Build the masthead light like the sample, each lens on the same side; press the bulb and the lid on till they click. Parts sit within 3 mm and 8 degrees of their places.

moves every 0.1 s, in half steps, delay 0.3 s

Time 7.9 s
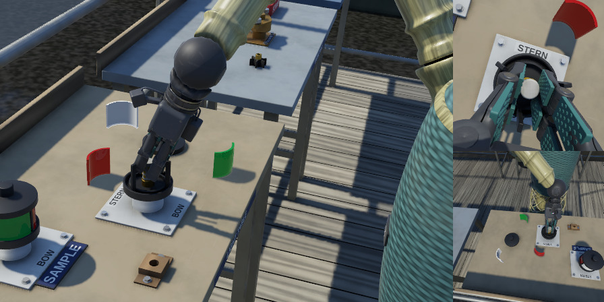C531 R479657499465593510526500596020e566533565

R500500500
R499498498
R499496498
hold
hold
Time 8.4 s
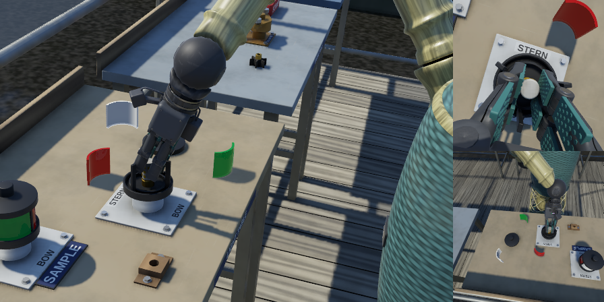C531 R479657499465593510526500596020e566534565

R499496498500500500510
R499496498500500500509
hold
hold
hold
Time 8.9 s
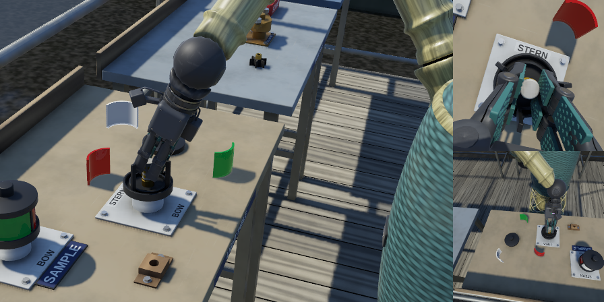C531 R479657499465593509526500597030e566533565

hold
R502482499
R500460500
R500438500
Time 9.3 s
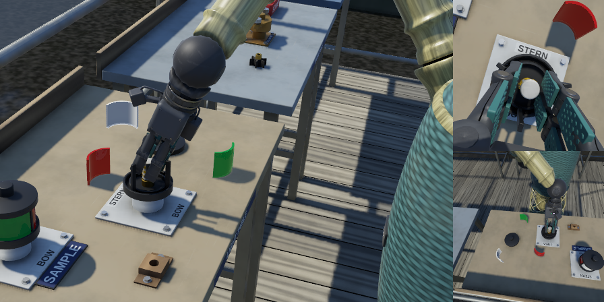C531 R479657499465593509526500596029e566533565

R498430507
R489440543500496496500
R474460583500490494500
R465488610499486498500
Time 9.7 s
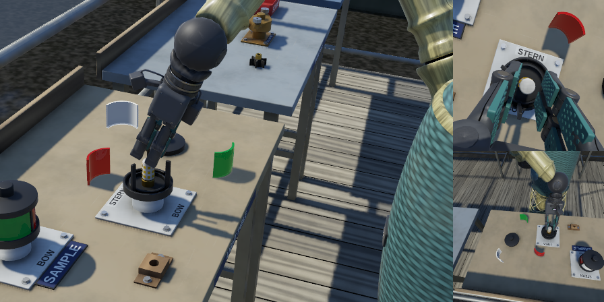C531 R479645500465593509526500596029e572531568

R464508617501486502509
R463518615504484505500
R463522615508482503518
R464526617509482501500
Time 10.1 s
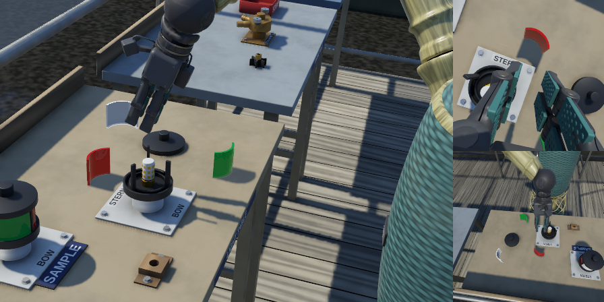C531 R472641521466594506518500598029e578540586

R465528616507484495509
R467530615504484483500
R467532614501484470505
R465532610497484458500
